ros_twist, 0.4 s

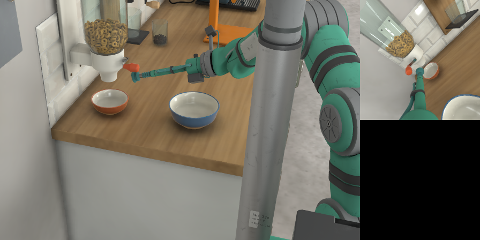R 534 584 133, -3 94 -33, 82 -17 -55, 40. Camera -625 130 821, 80 22 -56, 28 -96 2

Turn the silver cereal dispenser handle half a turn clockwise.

twist: {linear: {x: 0.000, y: 0.001, z: 0.014}, angular: {x: 0.02, y: -0.02, z: -0.02}}
gripper: {position: 0.040}
